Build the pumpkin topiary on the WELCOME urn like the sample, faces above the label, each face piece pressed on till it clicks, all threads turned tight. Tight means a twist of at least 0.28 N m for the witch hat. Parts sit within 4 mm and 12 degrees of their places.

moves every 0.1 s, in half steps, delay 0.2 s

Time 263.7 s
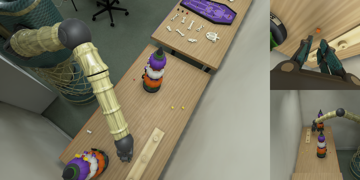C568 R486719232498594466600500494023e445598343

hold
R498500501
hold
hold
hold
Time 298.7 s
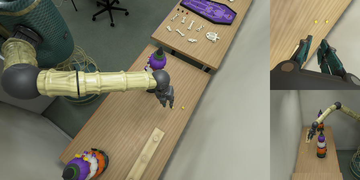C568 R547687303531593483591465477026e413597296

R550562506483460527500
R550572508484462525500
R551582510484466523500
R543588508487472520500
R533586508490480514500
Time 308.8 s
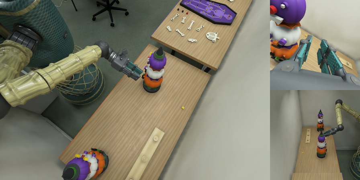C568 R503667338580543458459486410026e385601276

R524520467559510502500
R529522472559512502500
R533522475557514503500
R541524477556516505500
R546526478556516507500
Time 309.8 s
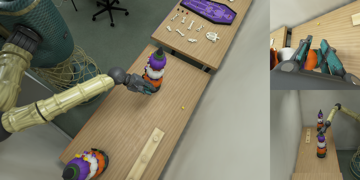C568 R522681322571570501437565457026e377622264

R572532484546524513500
R571532486544526513500
R573534487544526515500
R575534489543526517500
R575536489543526519500
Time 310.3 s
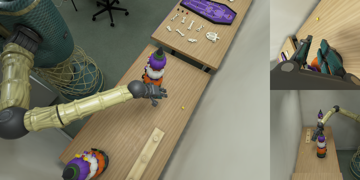C568 R541690317565574518424565505026e391626269

R577538490540526520500
R579540488540526522500
R578542490540526522500
R576546492536524523500
R574550491532520522500
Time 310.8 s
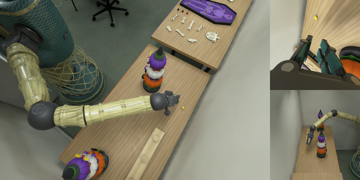C568 R562700313557575533421540546026e411638278

R574552493530518522500
R563558495522516518500
R550556496516512512500
R530546497510508509500
R512532501505504505500
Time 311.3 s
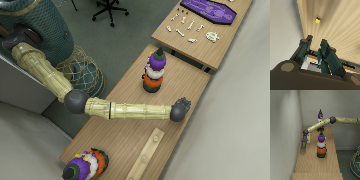C568 R581713311549574546426507567026e434654298

R504516501
hold
R500500502
hold
hold
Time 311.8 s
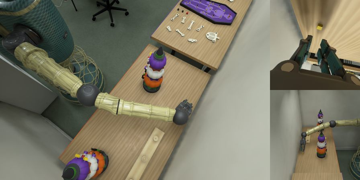C568 R585721310547573549429500570026e442661308

R500508502
R500522502
R500538500
R500544498
R500534500500502500500
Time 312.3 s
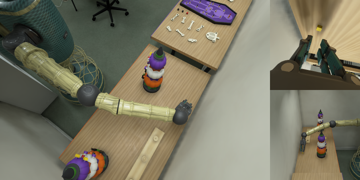C568 R585722310547574548429500570026e442663308

R500518502
R500504502
R500500502
R500500502500500500481
hold
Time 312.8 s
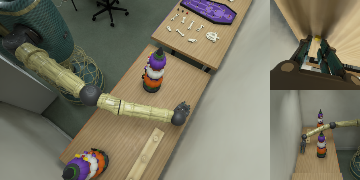C568 R585731310548574548429500571026e442667309

hold
hold
hold
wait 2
R500484500
R498466501498498500500
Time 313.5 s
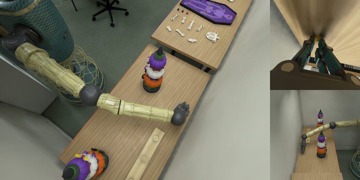C568 R585731310548574548429500571013e442667309

R483438504494496501500
R465418508490494500500
R442410509486490499500
R424422515482486500500
R411434518476482498500
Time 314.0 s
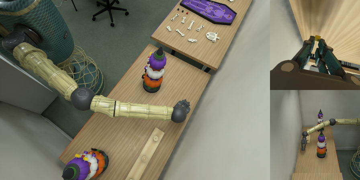C568 R581717311547576545427504569013e437657301

R405438520472480497500
R402440522468478494500
R402444524466476494500e421438450
R404448524465476492500e422442457
R404448524465476490500
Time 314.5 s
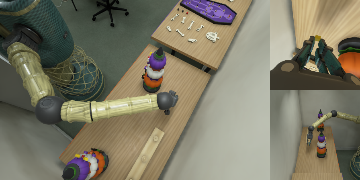C568 R557700316544584532418523552013e415635282

R405446529464474487500
R406448533462474487500
R411450536463474485500
R413448539463472483500
R417446546463470481500
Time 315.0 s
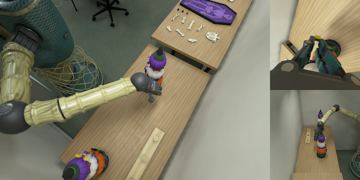C568 R531686323550586514414546521013e394620272

R424448552466470479500e445486483
R434452560466470478500
R441454566465470475500
R447454574468470472500
R452456581470468470500
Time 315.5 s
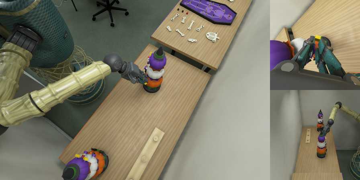C568 R511672337564577502425563480013e377614267

R459458585472470471500
R468458589474472469500
R490462584480474473500
R513466567485478478500
R536478529491486486500
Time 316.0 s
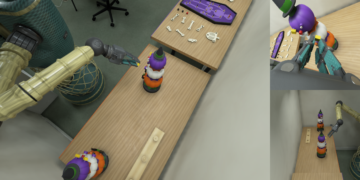C568 R500661359582557504454570445013e373610267

R550490498496494491500
R543496486
R526500488
R510500494
hold
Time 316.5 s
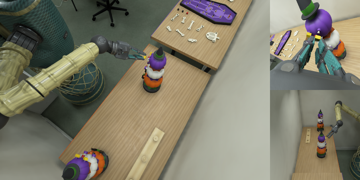C568 R509657363587549508466570437013e380608270

hold
R502500500
R504498499502498500500
R507498498
R507500496
R509500496
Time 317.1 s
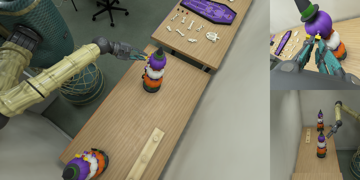C568 R511657362587549509467571438013e380608270

R509500496
R507500496
R507500498
R507500498
R507500498
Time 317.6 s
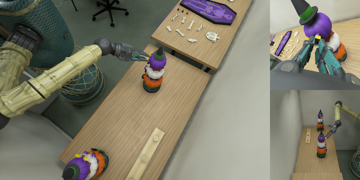C568 R513657361587549509467571438013e380608270

hold
hold
R504500499
R502500499498500500510
R502500499498500500505
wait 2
R497498503
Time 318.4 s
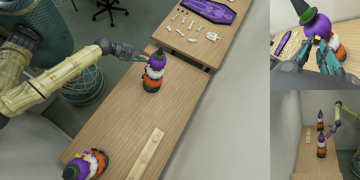C568 R513657361587549509467571437020e381608270

R490498506
R481500512
R459500525
R443500540
R450498562
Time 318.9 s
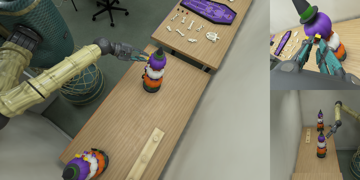C568 R511657362587549509467570437018e380608270

R469498579500500502536
R483502588
R488502584500500500540
R489500561502500500540
R492500535502500500534
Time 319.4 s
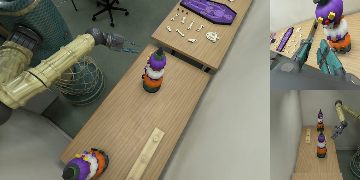C568 R501657379587549509466570437032e386603275

R495498513
hold
hold
hold
hold
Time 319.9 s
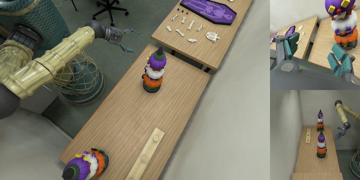C568 R499657388587549509466571438090e393600280

hold
hold
hold
R500500502
hold
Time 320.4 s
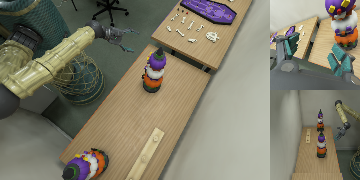C568 R499657388587549509466571438090e393600280

hold
hold
hold
hold
hold
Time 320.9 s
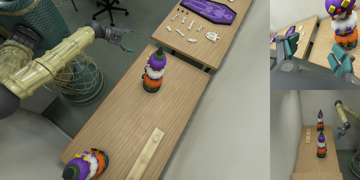C568 R499657388587549509466571438090e393600280

done
